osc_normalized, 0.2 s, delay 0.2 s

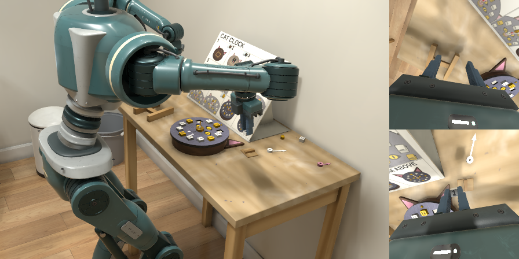R 449 -149 852, 17 -1 -99, -4 -100 0, 17. L 367 214 879, -1 0 -100, 42 -91 0, 60. Base. Camera -382 -1105 1519, 48 74 -47, 85 -53 4

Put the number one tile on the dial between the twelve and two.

[-0.099, 0.140, 0.021, -0.006, -0.006, 0.011, 0.82, 0.000, 0.000, 0.000, 0.000, 0.000, 0.000, -0.09, 0.000, 0.000, 0.000]
